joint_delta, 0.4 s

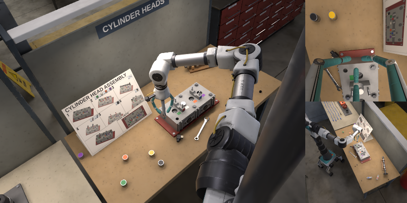R joints 38 96 -51 100 -88 76 -110, 369 -528 974, 0 0 -100, 43 -90 0, 33, tips 0 -23 199, 20 12 200, -20 12 199. Torso joints 439. Base. Camera 40 179 1952, 32 -58 -75, -92 -37 -10

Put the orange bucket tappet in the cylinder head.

R574308492523373600670500t500500500i500500500m500500500 T501
